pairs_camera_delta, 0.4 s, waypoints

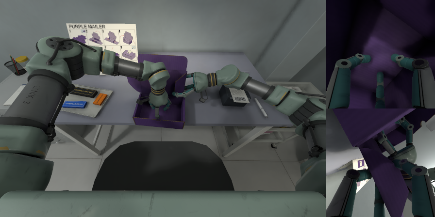R 59 -106 587, -93 12 34, -35 -11 -93, 23, tips 0 -13 144, 37 16 146, -6 -3 143. L -23 12 646, -1 59 81, -80 -49 35, 52, tips 0 36 145, 28 -17 145, -28 -18 145. Base. Head 0 53. Camera 1291, 0 -60 -80

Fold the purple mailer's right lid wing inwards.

R: position x=+5 y=-8 z=-13 rotation rx=-0.3 ry=-0.7 rz=-0.4 grip=-14 thumb thumb_x=+0 thumb_y=+6 thumb_z=-3 index index_x=-16 index_y=-3 index_z=-4 middle middle_x=+9 middle_y=+3 middle_z=-3 | L: position x=-1 y=+8 z=+7 rotation rx=-0.5 ry=+0.2 rz=+0.1 grip=+8 thumb thumb_x=+0 thumb_y=+2 thumb_z=+1 index index_x=+5 index_y=-2 index_z=+2 middle middle_x=-5 middle_y=-1 middle_z=+2 | base forward=+0 left=+0 turn_left=+0.0
